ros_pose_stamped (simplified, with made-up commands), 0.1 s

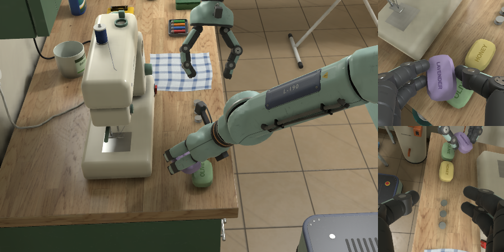R 638 -133 156, 7 61 -79, 99 4 12, 74, tips 0 -49 177, 15 47 178, -15 47 178. L 707 100 79, 44 -43 -79, -80 -58 -13, 42, tips 0 34 176, 15 -28 177, -15 -34 178. Camera 703 876 891, 0 -73 -68, -100 3 -3
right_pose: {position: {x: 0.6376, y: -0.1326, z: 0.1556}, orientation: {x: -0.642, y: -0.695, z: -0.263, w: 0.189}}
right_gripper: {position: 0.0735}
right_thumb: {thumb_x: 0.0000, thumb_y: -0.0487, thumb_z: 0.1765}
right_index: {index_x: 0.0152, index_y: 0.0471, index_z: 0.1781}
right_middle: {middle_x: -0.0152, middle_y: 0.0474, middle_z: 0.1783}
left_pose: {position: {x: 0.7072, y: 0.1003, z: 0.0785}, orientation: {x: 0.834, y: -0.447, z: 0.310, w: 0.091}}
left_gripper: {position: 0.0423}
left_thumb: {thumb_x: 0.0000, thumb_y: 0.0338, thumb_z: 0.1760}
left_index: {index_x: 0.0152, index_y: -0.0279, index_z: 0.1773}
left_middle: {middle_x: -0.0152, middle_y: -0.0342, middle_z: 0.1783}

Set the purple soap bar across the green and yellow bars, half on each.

right_pose: {position: {x: 0.6376, y: -0.1325, z: 0.1556}, orientation: {x: -0.642, y: -0.695, z: -0.263, w: 0.189}}
right_gripper: {position: 0.0737}
right_thumb: {thumb_x: 0.0000, thumb_y: -0.0490, thumb_z: 0.1765}
right_index: {index_x: 0.0152, index_y: 0.0470, index_z: 0.1781}
right_middle: {middle_x: -0.0152, middle_y: 0.0485, middle_z: 0.1783}
left_pose: {position: {x: 0.6971, y: 0.0879, z: 0.0805}, orientation: {x: 0.794, y: -0.514, z: 0.302, w: 0.121}}
left_gripper: {position: 0.0274}
left_thumb: {thumb_x: 0.0000, thumb_y: 0.0253, thumb_z: 0.1736}
left_index: {index_x: 0.0152, index_y: -0.0254, index_z: 0.1762}
left_middle: {middle_x: -0.0152, middle_y: -0.0243, middle_z: 0.1763}
